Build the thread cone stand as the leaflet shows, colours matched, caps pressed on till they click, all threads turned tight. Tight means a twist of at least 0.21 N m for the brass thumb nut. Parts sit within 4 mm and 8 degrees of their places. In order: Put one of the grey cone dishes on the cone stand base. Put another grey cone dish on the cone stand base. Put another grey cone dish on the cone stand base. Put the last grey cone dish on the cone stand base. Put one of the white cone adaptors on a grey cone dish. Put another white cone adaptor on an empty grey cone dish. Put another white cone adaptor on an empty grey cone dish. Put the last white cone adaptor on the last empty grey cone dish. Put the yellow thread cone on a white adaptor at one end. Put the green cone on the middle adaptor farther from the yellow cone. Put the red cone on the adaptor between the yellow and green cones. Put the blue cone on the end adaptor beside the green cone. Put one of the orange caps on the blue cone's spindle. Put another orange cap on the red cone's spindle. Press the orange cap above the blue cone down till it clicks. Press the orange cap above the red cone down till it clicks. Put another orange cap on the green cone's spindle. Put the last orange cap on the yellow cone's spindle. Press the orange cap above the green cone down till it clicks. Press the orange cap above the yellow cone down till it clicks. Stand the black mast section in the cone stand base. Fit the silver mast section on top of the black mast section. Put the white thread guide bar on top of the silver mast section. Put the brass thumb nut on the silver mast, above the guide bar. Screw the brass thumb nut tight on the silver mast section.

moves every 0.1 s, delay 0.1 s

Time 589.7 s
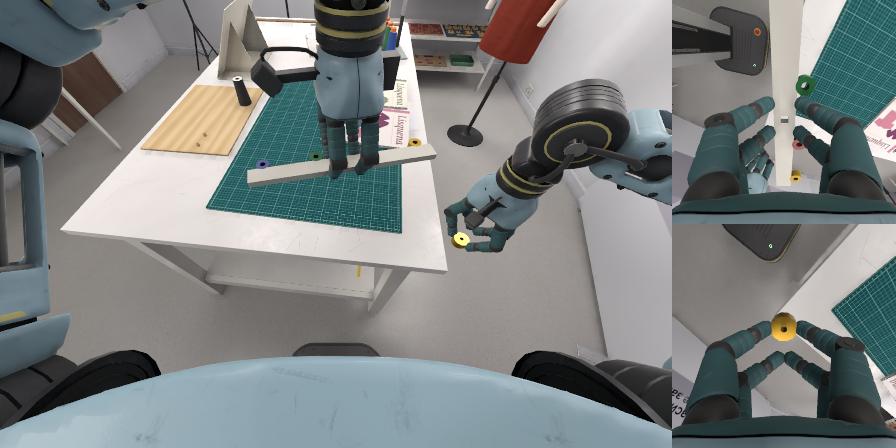C558 R564591302500600500441500581020t519482631i519518631m481507627r481493627e623544257 L505555311499600501479499598019t519518631i519483631m481483630r481518630e430516296 E500557

B506457519
B506459518
B505462516
B505464515
B504467514
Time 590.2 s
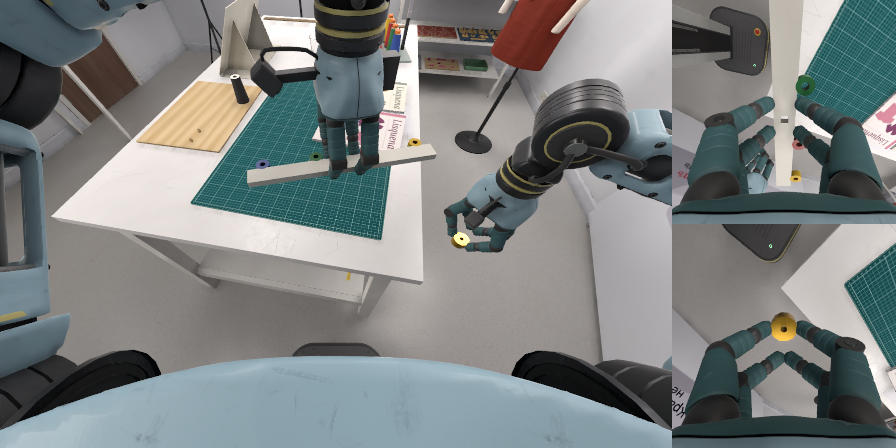C558 R564591302500600500441500581020t519482631i519518631m481507627r481493627e624544258 L505555311499600501479499598019t519518631i519483631m481483630r481518630e430516296 E500557

B504470514
B504473512
B504475511
B503478510
B502481508
